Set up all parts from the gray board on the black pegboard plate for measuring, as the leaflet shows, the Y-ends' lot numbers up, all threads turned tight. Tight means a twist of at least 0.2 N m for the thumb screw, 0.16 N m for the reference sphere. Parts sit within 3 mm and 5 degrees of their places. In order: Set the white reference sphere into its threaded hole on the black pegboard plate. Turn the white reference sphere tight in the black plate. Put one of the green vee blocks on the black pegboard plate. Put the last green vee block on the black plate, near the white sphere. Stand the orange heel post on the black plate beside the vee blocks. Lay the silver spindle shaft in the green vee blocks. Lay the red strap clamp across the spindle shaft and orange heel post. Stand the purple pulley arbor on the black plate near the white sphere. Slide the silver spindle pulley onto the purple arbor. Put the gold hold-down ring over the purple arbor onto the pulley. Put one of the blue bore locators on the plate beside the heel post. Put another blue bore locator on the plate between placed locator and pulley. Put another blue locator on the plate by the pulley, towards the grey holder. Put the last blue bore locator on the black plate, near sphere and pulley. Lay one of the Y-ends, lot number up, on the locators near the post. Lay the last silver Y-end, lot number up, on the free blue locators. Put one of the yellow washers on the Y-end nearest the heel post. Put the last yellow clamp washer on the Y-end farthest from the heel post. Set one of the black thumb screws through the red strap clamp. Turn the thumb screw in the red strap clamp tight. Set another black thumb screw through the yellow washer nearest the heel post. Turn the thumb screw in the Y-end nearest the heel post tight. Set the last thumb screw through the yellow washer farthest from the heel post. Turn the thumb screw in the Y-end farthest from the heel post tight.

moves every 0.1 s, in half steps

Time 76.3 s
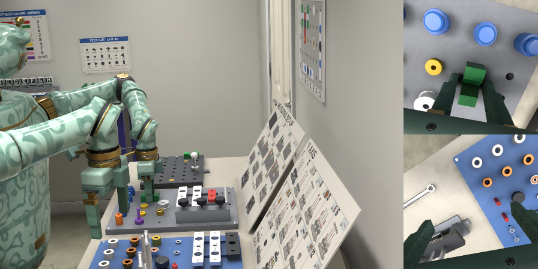C516 R442612487500600500532500595110e392563435 L449650608501600500504500600036e426575674

L499500502
L499500502500500500464
hold
hold
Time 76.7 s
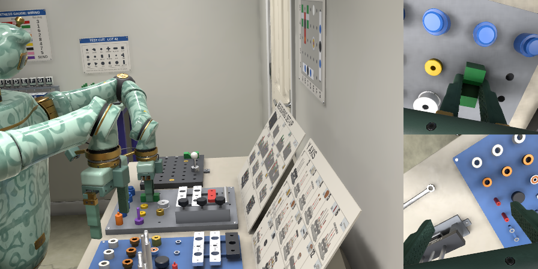C516 R442612487500600500532500595110e392563435 L449651608501600500504500600023e426575674

hold
L500496500
L500484500
L500470500
L498458499
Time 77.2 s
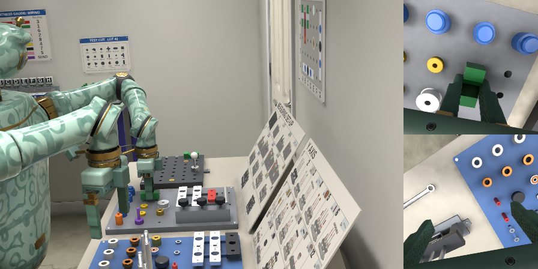C516 R442612487500600500532500595110e392563435 L449649608501600500504500600024e425573674

L501450505
L512454535
L524462568
L532472590
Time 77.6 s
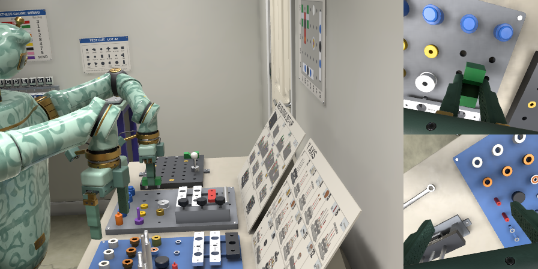C516 R442612487500600500532500595110e392563435 L452638615501600500504500600024e419571679

L536476596
L537478597
L537480597
L537480597
